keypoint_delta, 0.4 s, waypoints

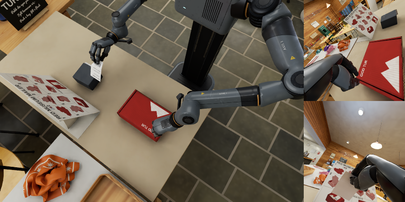R -310 817 530, -38 51 -77, -46 -83 -32, 0, tips 17 41 122, 24 51 124, 6 53 124, -13 49 119. L 8 865 193, 0 100 0, 97 0 26, 5, tips 17 -36 123, 24 -58 124, 6 -58 124, -14 -58 121. Base. Camera 1821, -4 93 35, 100 4 0

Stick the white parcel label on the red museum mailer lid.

R552499410497501502493503506t504522490i499484492m500491495r500500499 L500500500496501498504501500t500500500i500500500m500500500r500500500 B500500500
